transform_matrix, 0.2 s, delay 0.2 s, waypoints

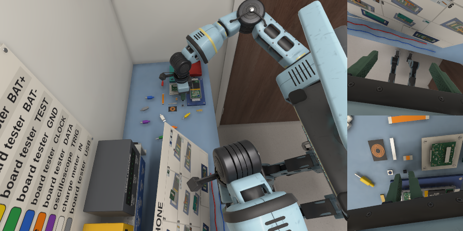R 545 -407 38, 1 0 -100, 9 -100 0, 16. L 461 77 217, 0 0 -100, 0 -100 0, 110. Base. Camera 555 204 796, 5 -55 -83, -99 5 -9
right matrix: 0.996 0.090 0.006 0.545 0.090 -0.996 -0.001 -0.407 0.006 0.002 -1.000 0.038; gripper: 0.016
left matrix: 1.000 0.000 0.000 0.461 0.000 -1.000 0.000 0.077 0.000 0.000 -1.000 0.217; gripper: 0.110
base: 0.000 0.000 0.000

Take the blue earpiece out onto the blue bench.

right matrix: 0.677 0.736 0.003 0.503 0.736 -0.677 -0.002 -0.407 0.001 0.004 -1.000 0.066; gripper: 0.018
left matrix: 1.000 0.000 0.001 0.461 0.000 -1.000 0.000 0.077 0.001 0.000 -1.000 0.217
